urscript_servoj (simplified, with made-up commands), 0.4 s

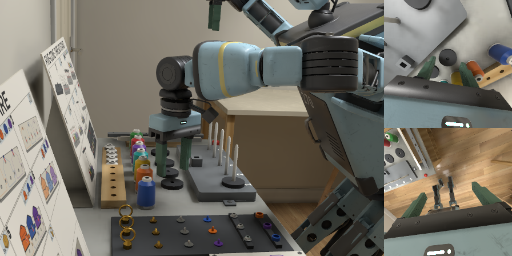R joints 160 35 -90 100 -52 105 -109, 406 -148 336, 0 0 -100, 0 -100 0, 110. L joints 136 55 -113 97 -81 80 -9, 528 338 44, 0 0 -100, 75 66 0, 58. Torso joints 382. Base. Camera 573 1288 383, -8 -96 -25, -100 7 7
right: servoj([2.7896, 0.6022, -1.5763, 1.7464, -0.9022, 1.8401, -1.9029])
right: rq_move(0)
left: servoj([2.3659, 0.9608, -1.9747, 1.7000, -1.4208, 1.3922, -0.1599])
left: rq_move(120)
set_torso([0.382])
set_base([0.000, 0.000, 0.0000])

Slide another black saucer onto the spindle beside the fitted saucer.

left: servoj([2.3122, 0.9589, -1.9838, 1.6985, -1.4566, 1.3398, -0.1540])
set_base([0.000, 0.000, 0.0001])
